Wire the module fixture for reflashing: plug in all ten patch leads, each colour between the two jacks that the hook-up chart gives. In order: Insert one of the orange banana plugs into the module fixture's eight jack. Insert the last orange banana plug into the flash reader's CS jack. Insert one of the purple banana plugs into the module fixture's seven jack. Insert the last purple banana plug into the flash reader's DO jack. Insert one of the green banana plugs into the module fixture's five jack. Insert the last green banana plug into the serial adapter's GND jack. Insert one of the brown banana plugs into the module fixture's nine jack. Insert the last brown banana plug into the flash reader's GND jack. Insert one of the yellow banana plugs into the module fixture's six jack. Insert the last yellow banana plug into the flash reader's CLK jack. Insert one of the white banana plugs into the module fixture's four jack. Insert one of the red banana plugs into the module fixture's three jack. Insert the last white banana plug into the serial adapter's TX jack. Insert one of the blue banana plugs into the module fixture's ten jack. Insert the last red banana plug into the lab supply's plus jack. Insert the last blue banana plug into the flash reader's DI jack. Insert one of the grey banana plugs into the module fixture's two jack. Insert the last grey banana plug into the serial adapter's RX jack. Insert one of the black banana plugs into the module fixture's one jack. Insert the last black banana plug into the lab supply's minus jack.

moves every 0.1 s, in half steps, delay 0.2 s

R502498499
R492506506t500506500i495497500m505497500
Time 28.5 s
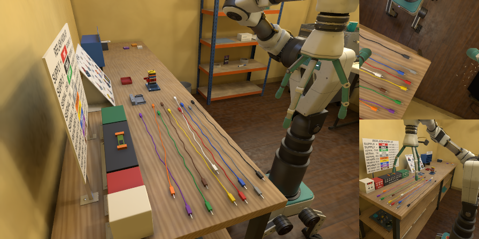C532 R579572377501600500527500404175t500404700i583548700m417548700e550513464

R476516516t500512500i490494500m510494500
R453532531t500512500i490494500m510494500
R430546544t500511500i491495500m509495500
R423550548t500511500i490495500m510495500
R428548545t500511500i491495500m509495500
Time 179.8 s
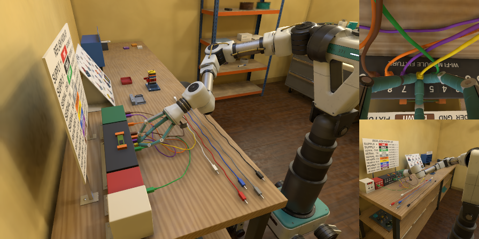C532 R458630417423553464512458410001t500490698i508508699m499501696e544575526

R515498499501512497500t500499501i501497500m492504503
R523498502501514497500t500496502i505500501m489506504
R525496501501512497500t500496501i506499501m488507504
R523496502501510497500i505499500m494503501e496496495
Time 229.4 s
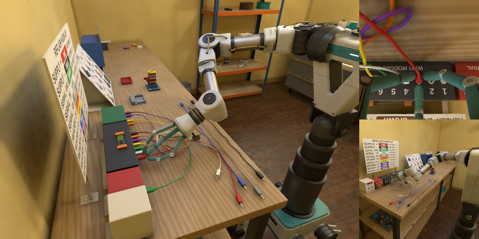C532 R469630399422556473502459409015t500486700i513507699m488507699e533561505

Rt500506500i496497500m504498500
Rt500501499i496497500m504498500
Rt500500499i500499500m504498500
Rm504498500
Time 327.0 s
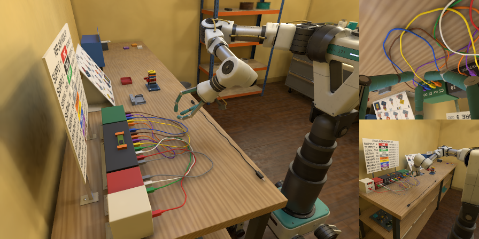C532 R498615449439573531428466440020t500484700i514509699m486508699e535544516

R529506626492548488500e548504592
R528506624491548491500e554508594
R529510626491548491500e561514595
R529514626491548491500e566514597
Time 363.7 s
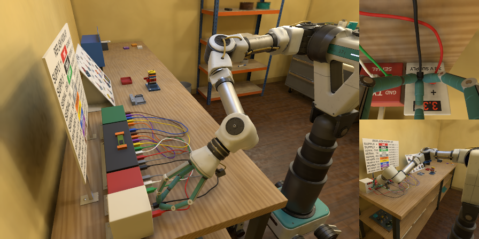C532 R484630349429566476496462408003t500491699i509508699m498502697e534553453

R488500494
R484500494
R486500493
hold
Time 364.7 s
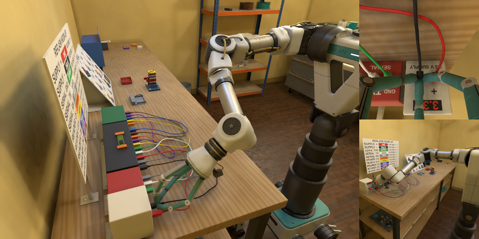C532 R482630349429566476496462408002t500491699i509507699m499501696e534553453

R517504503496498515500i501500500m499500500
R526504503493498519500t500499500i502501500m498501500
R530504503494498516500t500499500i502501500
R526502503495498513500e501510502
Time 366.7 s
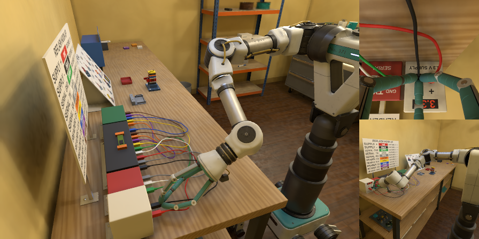C532 R486630349421556473502458409002t500490699i507504700m496502700e534556454

Rt500507498i489494496m508496496
Ri490494496m509496496
R501498497t500506498i490494496m509496496
R498498496t500505498i491495496m508496496
R494496496
R489494496
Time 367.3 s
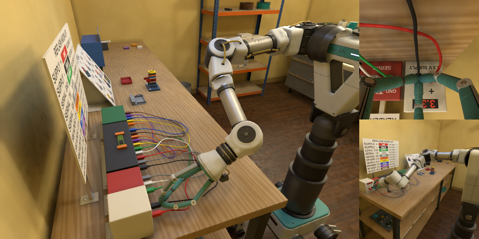C532 R486630349421556473502458409000t500492699i505503700m497501699e534556454

R487492495i490496496
R484492494m508496497
R480490494
R479492492
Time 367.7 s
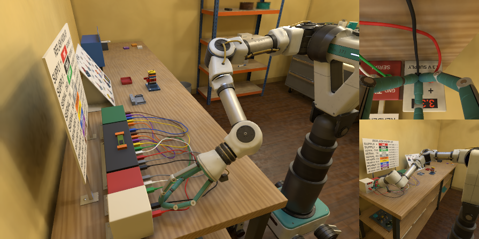C532 R485630349422556472502458409000t500492699i506501699m497501699e535556454

R477492493
R479494492
R482494495m508497497
hold
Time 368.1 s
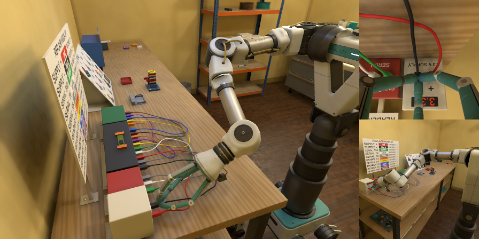C532 R484629348422556473502458409000t500491699i507501699m497500699e535556453

hold
R490496498i489497497
R498496501t500501499i496501498m500502498
R504496503t500490500i508509500m487509500
R508494503t500482501i517513500m479514501
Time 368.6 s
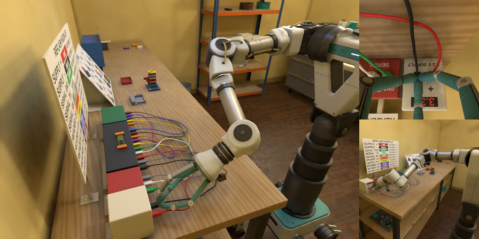C532 R484629348422557473502459409000t500490699i507500699m498500699e535556453

R516478506t500481502i519513501m481512502e496484506
R528456509t500491501i511507501e494470507
R546430513i509505501e492454520
R565412520i502501501e491446524
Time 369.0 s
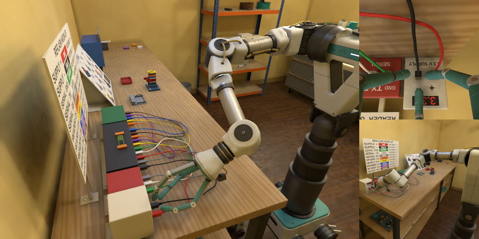C532 R484628349422556473502458409036t500473699i519511698m479513699e534556454

R582402528e492442526
R592402531i499499500e495440522
R598408533e497446517
R597416531e499454512
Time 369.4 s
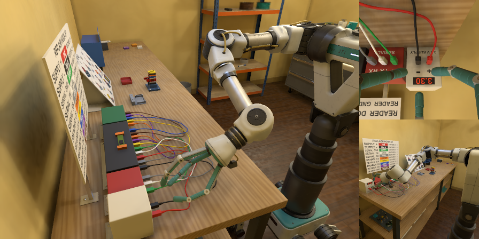C532 R493616352422556472502458409046t500471700i526515700m476515700e533547457

R584434527e501462506
R565450520
R542468513
hold
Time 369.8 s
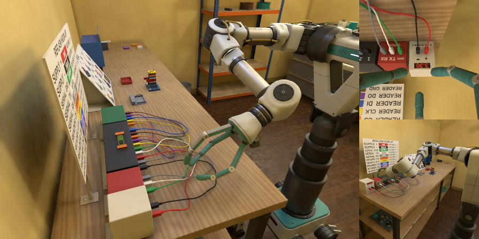C532 R508602357422556472503458409045t500471700i526515700m476515700e533539459

hold
hold
hold
hold
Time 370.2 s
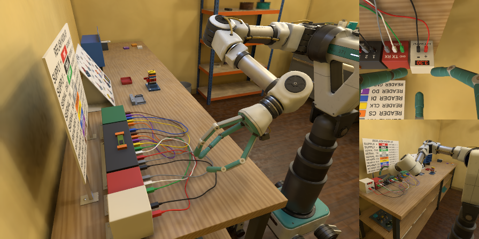C532 R512599359422556473502458409045t500471700i526515700m476515700e533537459

hold
hold
hold
hold
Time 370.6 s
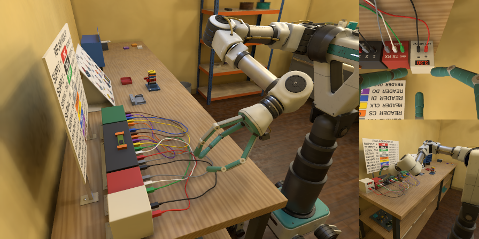C532 R513599359422556473502458409045t500471700i526515700m476515700e533537459

hold
hold
hold
hold
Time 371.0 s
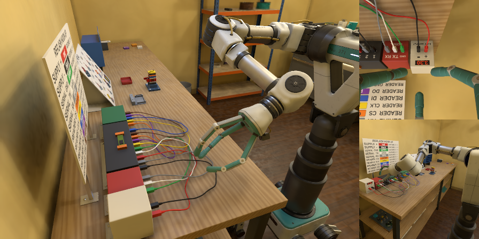C532 R513599359422556473502458409045t500471700i526515700m476515700e533537459

done
